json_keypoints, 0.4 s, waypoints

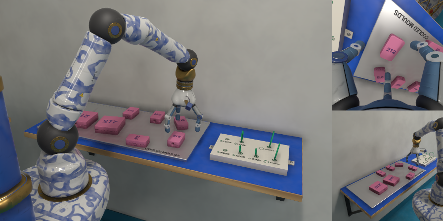R 443 -237 78, -1 6 -100, -2 100 6, 111, tips 0 -64 147, 55 32 146, -55 32 146. Base. Camera -530 -577 584, 85 35 -40, 38 -92 0
{"arm": {"points": [444.1, -243.7, 198.2, 444.6, -302.1, 74.5, 441.4, -171.0, 82.4], "thumb": [0.0, -64.0, 146.7], "index": [54.9, 31.5, 146.4], "middle": [-55.1, 31.8, 146.3]}, "base": [0.0, 0.0, 0.000]}

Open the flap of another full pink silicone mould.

{"arm": {"points": [443.4, -240.9, 146.8, 444.3, -299.4, 23.1, 440.0, -168.1, 31.0], "thumb": [0.0, -63.9, 146.2], "index": [55.3, 31.7, 146.4], "middle": [-55.5, 31.9, 146.2]}, "base": [-0.1, -0.1, 0.000]}
